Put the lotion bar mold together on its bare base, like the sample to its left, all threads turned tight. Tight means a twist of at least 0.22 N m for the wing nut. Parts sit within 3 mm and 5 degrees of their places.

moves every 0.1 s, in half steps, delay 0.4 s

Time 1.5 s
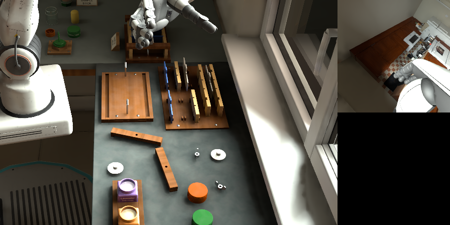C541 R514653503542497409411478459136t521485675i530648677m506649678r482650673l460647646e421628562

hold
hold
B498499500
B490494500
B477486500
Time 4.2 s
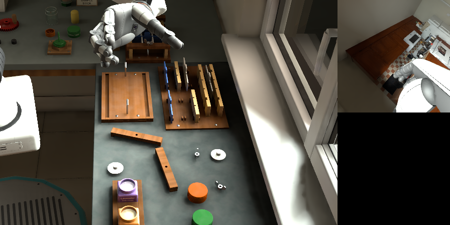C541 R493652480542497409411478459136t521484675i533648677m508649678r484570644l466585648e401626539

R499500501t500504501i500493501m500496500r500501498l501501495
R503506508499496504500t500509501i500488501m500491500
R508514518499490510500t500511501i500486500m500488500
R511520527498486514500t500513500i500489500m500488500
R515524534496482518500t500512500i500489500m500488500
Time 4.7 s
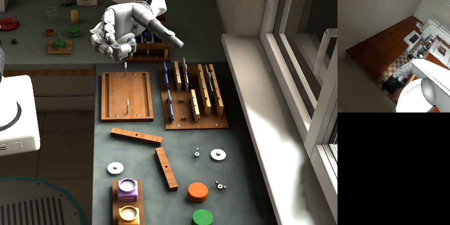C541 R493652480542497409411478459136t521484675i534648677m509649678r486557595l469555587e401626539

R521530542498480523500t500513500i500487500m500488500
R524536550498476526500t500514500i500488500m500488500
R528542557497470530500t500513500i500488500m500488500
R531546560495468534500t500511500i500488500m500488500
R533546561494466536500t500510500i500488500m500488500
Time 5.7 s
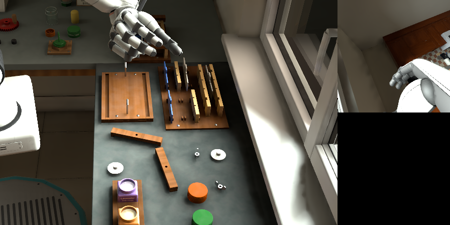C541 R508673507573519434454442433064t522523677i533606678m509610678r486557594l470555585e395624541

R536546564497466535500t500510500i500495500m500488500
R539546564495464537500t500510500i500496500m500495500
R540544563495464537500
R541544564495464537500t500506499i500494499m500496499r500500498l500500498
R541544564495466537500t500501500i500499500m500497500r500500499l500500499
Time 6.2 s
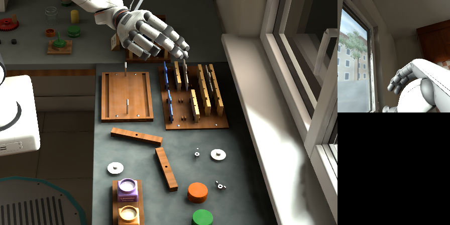C541 R519687526580542457499430428031t522537677i534588678m509591678r486557594l470555585e391624540

R543544565495464537500t500502500i500499500m500499500
R543544565497464535500t500510498i499497499m500497499r500500498l501500498
R543544565497464535500t500502500i500501500m501500500r500500501l501500501
R543546565495464537500
R546546565495466537500m500501501
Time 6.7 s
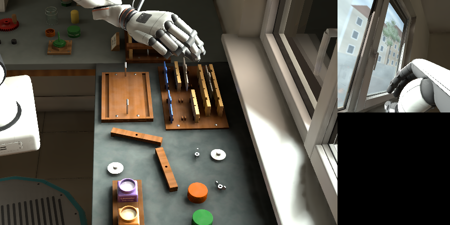C541 R529701543573565477540433437020t522544676i534585678m509586678r486557593l469556584e390624540

R547544564495466534500
R544544561497466533500
R540542554497470530500
R538540550496472527500
R534538543498474526500
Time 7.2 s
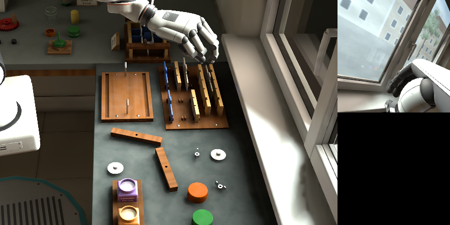C541 R541717564548588494580454462018t522546676i533586678m509586678r486557594l470555585e399625543

R529536536498476523500
R526534533498478520500
R528538532499480518500
R526544530499480521500
R525546526498480523500t500501500
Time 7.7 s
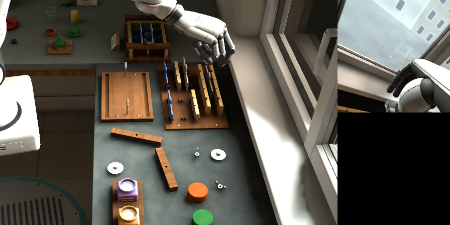C541 R549729578525597500596475484018t522546676i533586678m509586678r486557594l470555585e414630547

R522550526498480517500
R518560525500486511500
R513566521502494507500
R510560512501498501500
R506548505
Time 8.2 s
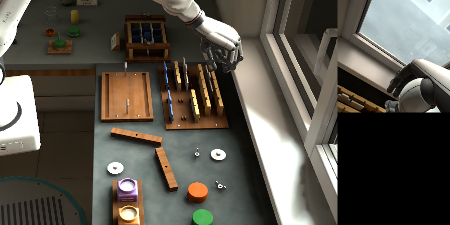C541 R555742587504600500600496504018t522547676i533586678m509586678r486557594l470555585e430639552

R501536501
R499524499
hold
R500498497
hold
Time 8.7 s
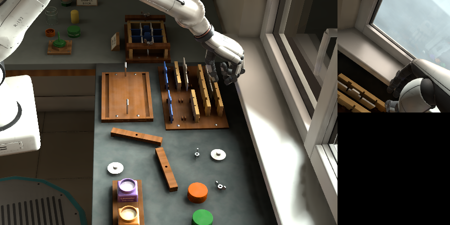C541 R557757592499600500600501509018t522547676i533586678m509586678r486557594l470555585e438646555

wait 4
R499496499
hold
R497496497
hold
hold
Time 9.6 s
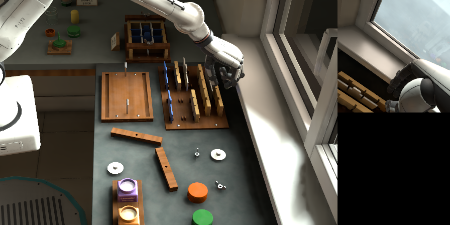C541 R557760592500600500600500509018t522547676i533586678m509586678r486557594l470555585e438647555

hold
R499502499
R499508499
R499510499
R499510499
R497508497
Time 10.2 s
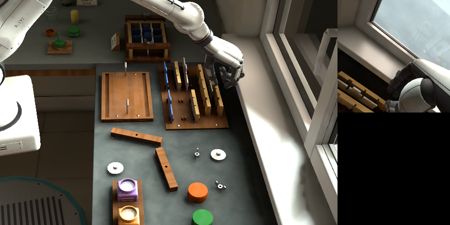C541 R557760591500600500600500509018t522547676i533586678m509586678r486557594l470555585e438646555

R497510497
R497510497
R497510497
R499510499
R499510499
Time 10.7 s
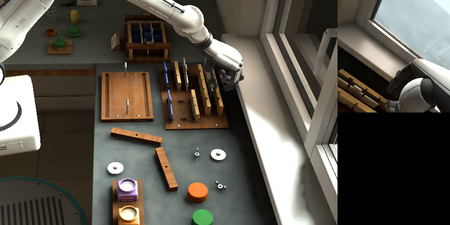C541 R557763591500600500600500509018t522547676i533586678m509586678r486557594l470555585e439647555

R497510500
R497508497
R497508497
R497508497
R499510499
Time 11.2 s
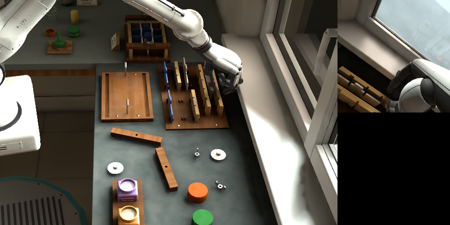C541 R557766591500600500600500509018t522547676i533586678m509586678r486557594l470555585e440648555

R499510499
R499510499
R499510499
R499510499
hold
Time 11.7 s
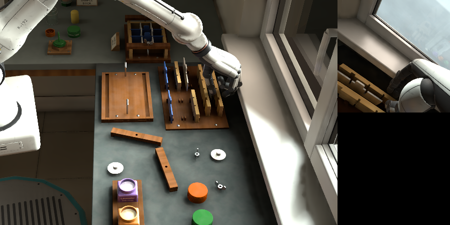C541 R557769591500600500600500509018t522547676i533586678m509586678r486557594l470555585e441649556

R499500499
hold
hold
Rm500499500
Rt500505500i500495500m500494500
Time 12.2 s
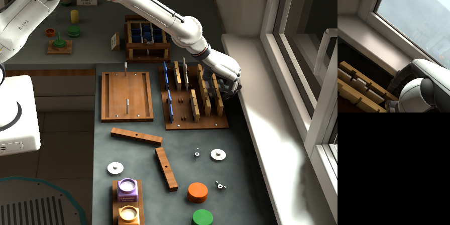C541 R557772591500600500600500509018t522547676i533586678m509586678r486557594l470555585e442650556

hold
Ri500495500m500494500
Rt499499500i500495500m500499499
Ri500495500
Rt500508498i499497499m500496498r500500499l500500499
Rt502519494i498495497m500491497r500500496l500500496
Rt503528490i498491495m499488495l501500496
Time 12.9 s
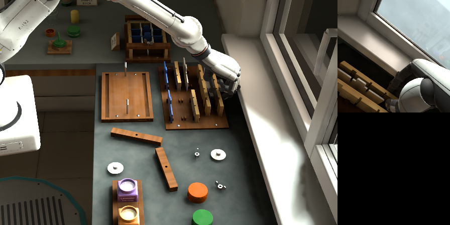C541 R557772591500600500600500509010t522550677i534581678m509581679r486557594l470555585e442650556

R499488499t503527490i498489495m499488494r500500496l501501496
R499472499m499487494r500500496l501501496
R499446499r500501496
R499426499501502501500r500501496l501501497
R472426498t502525491r500501496l500501497
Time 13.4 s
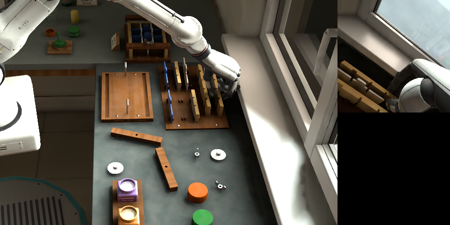C541 R557771591500600500600500509006t522552676i534580678m509579678r486557590l470556581e442650556

R429444493500500500500
R395466492499500499500r500501496l500501497
R378484489497500500500
R375498489497498503500r500501497l500501497
R371502488497498503500
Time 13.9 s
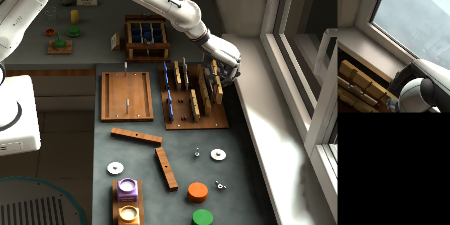C541 R550755590500600500600500508006t522552676i533580678m509579678r486558584l469558576e431641553

R371506488497500503500r499502498l500501499
R372510489496500504500
R385522490496500504500
R405538493
R436548495
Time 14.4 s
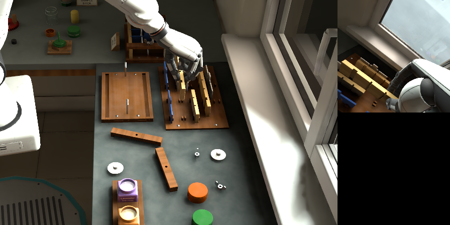C541 R517753587502600498600498509006t522552676i533580678m509579678r486559580l469559572e407628547

R467548497
R486536498
R494516500500498503500
hold
hold
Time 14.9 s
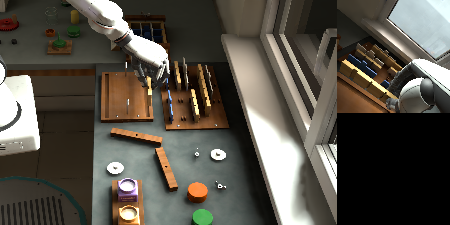C541 R496763585501600496600499508006t522552676i533580678m509579678r486560579l469560572e398625545

R500500497500500500500
R498502496498498496500
R497506494498496493500
R497508497500496494500
R497508497
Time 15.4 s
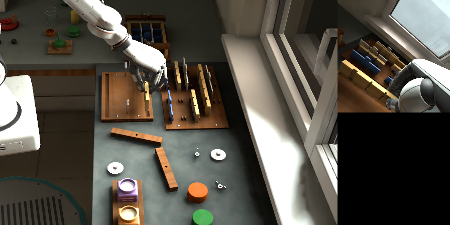C541 R495764585500600496600500509006t522552676i533580678m509579678r486560579l469560572e399626546

R499508499
R499510499
R499510499
R499508499t503525491i498489496m498486493r500501500
R499504501
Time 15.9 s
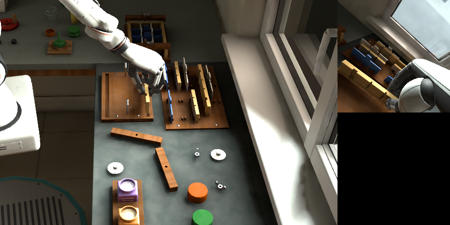C541 R495767585504600495599497512006t522552676i533580678m509579678r486560579l469560572e400626546

R499502501
R500500503
R500500503
R499502501
R499504499503500500500
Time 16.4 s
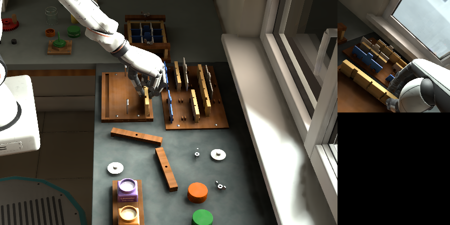C541 R495769585504600495599497512006t522552676i534580678m508579677r486561580l469560572e402626547

R498506496506500500500
R498506496
R498506496503500500500
R497506494504500501500
R498504496
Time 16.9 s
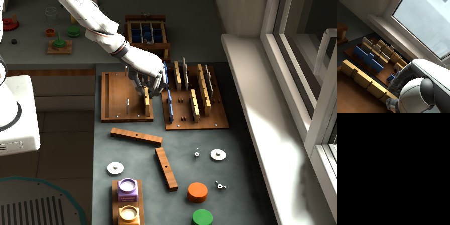C541 R495770585504600497599496512006t522552676i534580678m508579677r486561580l469560572e403627548

hold
hold
Rt502519494i498492497m500490495
Rt501506498i499497499m500496498
Rt500499500i500501500m500501500
